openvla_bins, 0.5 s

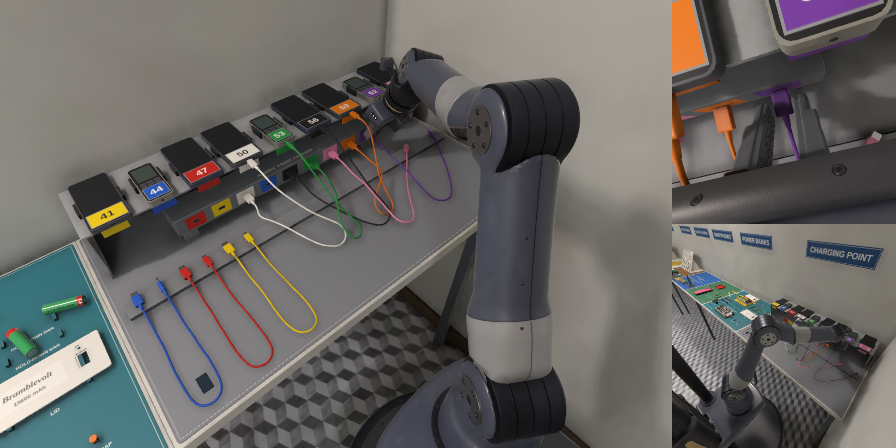R 89 -219 935, -31 29 90, 78 -47 42, 20. Base. Camera 597, -2 -68 -73

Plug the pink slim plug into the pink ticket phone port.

154 129 118 130 164 166 46 128 128 128
